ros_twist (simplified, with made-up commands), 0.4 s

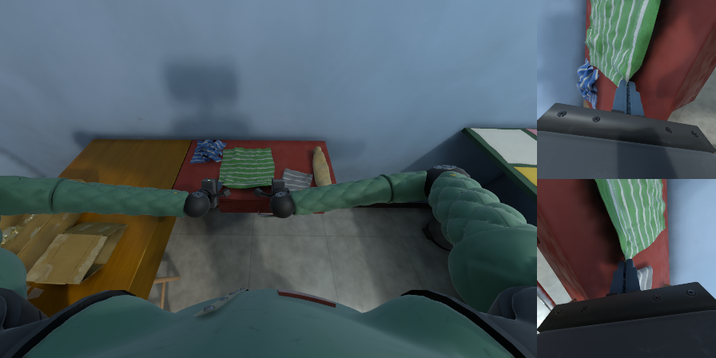R 611 -28 782, 81 9 -57, 58 -1 82, 2. L 613 223 782, 81 -11 -57, -57 1 -82, 2. Base. Head 0 52. Camera 137 2 1436, 62 0 -79, 0 -100 0

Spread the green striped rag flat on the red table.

right_twist: {linear: {x: 0.000, y: -0.001, z: 0.006}, angular: {x: 0.00, y: -0.02, z: 0.00}}
right_gripper: {position: 0.015}
left_twist: {linear: {x: -0.001, y: 0.000, z: 0.007}, angular: {x: 0.00, y: 0.01, z: 0.00}}
left_gripper: {position: 0.014}
cmd_vel: {linear: {x: 0.000, y: 0.000}, angular: {z: 0.000}}
head: {pan: 0.00, tilt: 0.00}
